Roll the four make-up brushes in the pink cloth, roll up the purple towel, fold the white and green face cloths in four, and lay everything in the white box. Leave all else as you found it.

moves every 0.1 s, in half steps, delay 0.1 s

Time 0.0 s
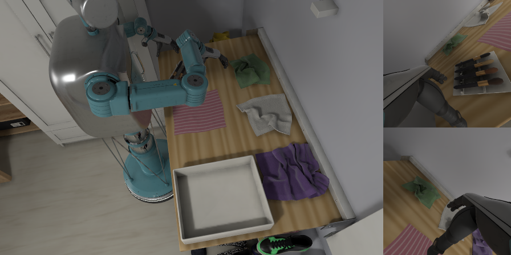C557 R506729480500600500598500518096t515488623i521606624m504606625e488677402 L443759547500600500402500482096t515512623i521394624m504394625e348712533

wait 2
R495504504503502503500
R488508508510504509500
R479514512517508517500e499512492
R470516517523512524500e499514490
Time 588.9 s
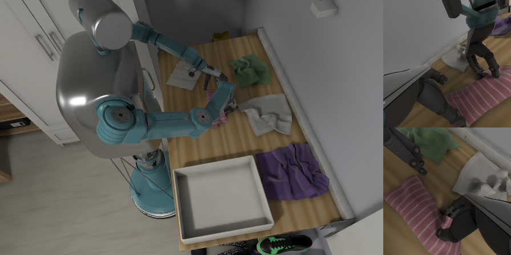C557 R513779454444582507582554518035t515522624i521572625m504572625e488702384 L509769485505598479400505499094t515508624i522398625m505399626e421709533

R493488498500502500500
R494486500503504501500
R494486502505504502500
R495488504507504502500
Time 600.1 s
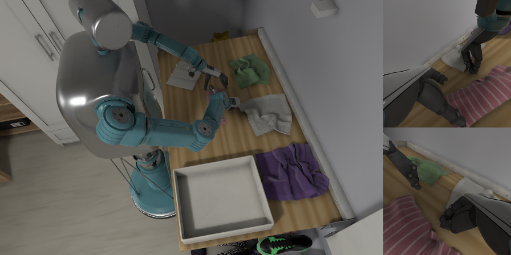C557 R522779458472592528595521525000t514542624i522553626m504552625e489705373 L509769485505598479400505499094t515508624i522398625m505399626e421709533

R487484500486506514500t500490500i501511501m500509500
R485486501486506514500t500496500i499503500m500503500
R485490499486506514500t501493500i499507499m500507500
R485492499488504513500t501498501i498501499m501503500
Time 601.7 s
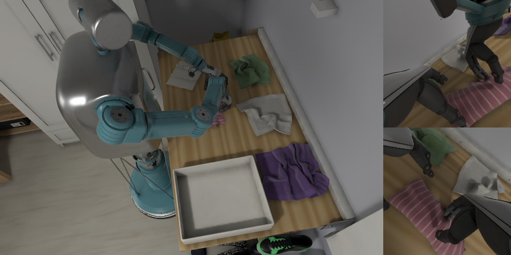C557 R509778457452587507588547510040t515519624i521574625m504574625e488701384 L508769485505598479400505499094t515508624i522398625m505399626e421709533

R497512499
R498510501
hold
hold
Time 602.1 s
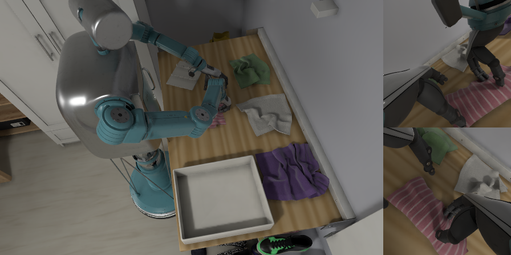C557 R508779457452587507588547510040t515519624i521574625m504574625e488701385 L508769485505598479400505499094t515508624i522398625m505399626e421709533

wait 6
R500502500
hold
R500502500
R500502500
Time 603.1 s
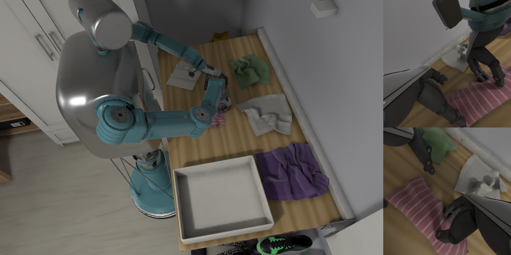C557 R508780457452588507588547510040t515519624i521574625m504574625e487702385 L509769485505598479400505499094t515508624i522398625m505399626e421709533

R500504500
hold
R500502500
R500502500
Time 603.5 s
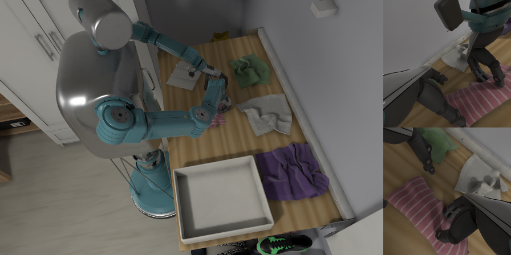C557 R508780457452588507588547510040t515519624i521574625m504574625e487702385 L509769485505598479400505499094t515508624i522398625m505399626e421709533

R500504500
R502504499
R506504500
R509502501
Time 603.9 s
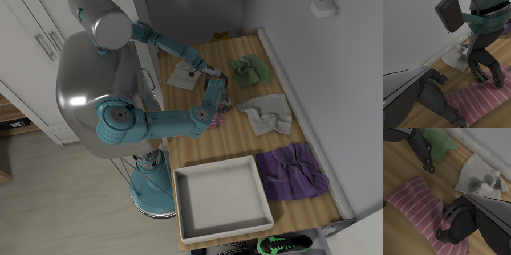C557 R509781457452587507588547510040t515519624i521573625m504573625e487702385 L508769485505598479400505499094t515508624i522398625m505399626e421709533

R511502500t500501500
R511500500m500501501
R513500500i500502501m500502501
R511502500
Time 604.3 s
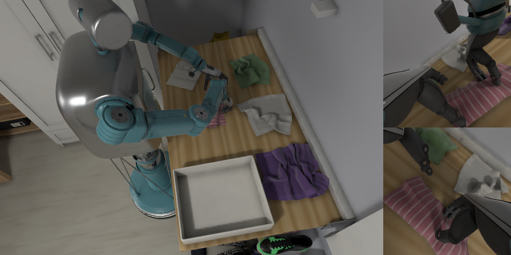C557 R511781457452587507588547510040t515519624i521574625m504574625e487701387 L508769485505598479400505499094t515508624i522398625m505399626e421709533

R511502500t501501500i500501500
R511502500
R511502500
R511502500
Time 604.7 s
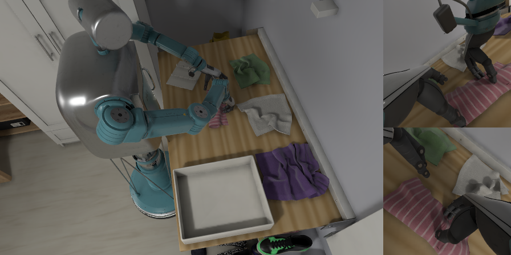C557 R513781457452587507588547510039t515519624i521574625m504573625e486701388 L508769485505598479400505499094t515508624i522398625m505399626e421709533

R511502500
R511502500m500503500
R511502500t500502500
R508502499i500502500
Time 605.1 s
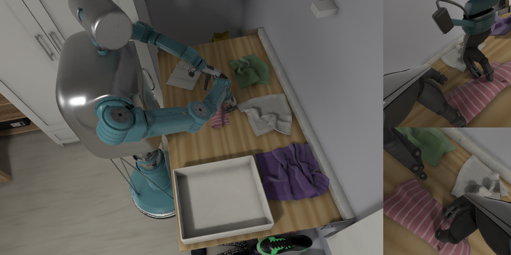C557 R515781457452587507588547510040t515519624i521573625m504574625e486700390 L508769485505598479400505499094t515508624i522398625m505399626e421709533

Rt500502501
hold
hold
Rt500502500m500502501
Ri500502501
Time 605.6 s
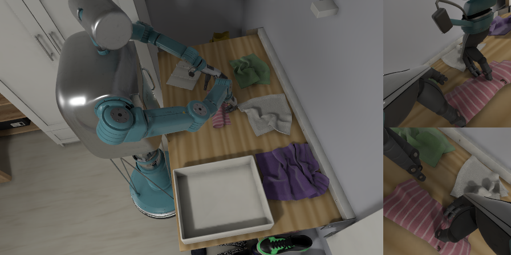C557 R516781457452587507588547510040t515519625i521574625m504574625e486700390 L508769485505598479400505499094t515508624i522398625m505399626e421709533

Rt500502499
L499500498t500499500i499501500m500501500
L500502487500496500500t500498501i499500500
L498506475500490500500t500492502i500503501m500503500
L497510461499486498500t500497500i500504500
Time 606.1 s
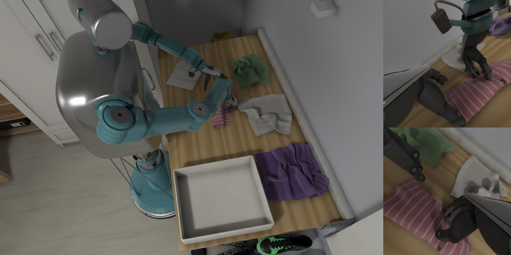C557 R516781457452588507588547510040t515519625i521574626m504574625e486700390 L508770483506598479400505497093t515506625i521398625m505400626e421712531

L496512455499484498500t500497501i500503501m500501500
L496514459501484497500t500504499i500498499m500501500
Ri500501500 L497514469502488499500t500501499i500500499m499500500
L500516481500494500500t500495501i500504501m500502500
